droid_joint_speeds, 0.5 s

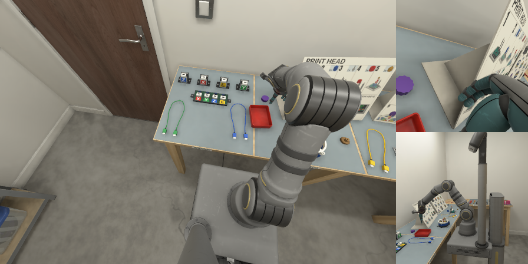R joints 1 27 -4 102 -48 37 88, 540 -116 118, 0 0 -100, 54 -84 0, 57, tips 13 3 105, 18 73 105, 4 73 105. Torso joints 595. Base. Camera 2 171 686, 46 9 -89, 19 -98 0

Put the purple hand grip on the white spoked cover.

[0.02, 0.70, 0.08, -0.89, 0.10, 0.19, -0.13, 0.38, 0.000, 0.002, 0.001, 0.000, -0.006, 0.000, 0.000, -0.002, 0.000, 0.000, 0.000, 0.000, 0.000]
